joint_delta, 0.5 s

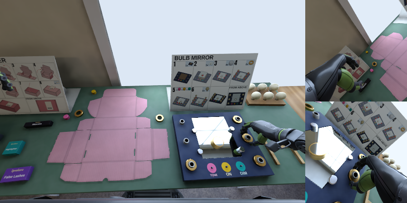R joints 66 100 -104 117 56 -19 27, 330 -435 47, 0 0 -100, 98 18 0, 37, tips 16 20 124, 24 73 125, 6 72 125, -10 44 56, -22 42 51. L joints 85 105 -67 110 101 -69 -5, 361 481 310, 1 0 -100, -98 20 -1, 45, tips 15 -17 124, 24 -77 125, 6 -77 125, -10 -40 66, -22 -39 60. Torso joints 426. Base. Head 0 52. Camera 95 0 609, 62 0 -78, 0 -100 0

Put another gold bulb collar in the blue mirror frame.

R501498497499493501506502t500498500i500502500m500502500r500500500l501499500 L478476456482518555429508t500504500i500496500m500496500r500500500l500500501 B500500500
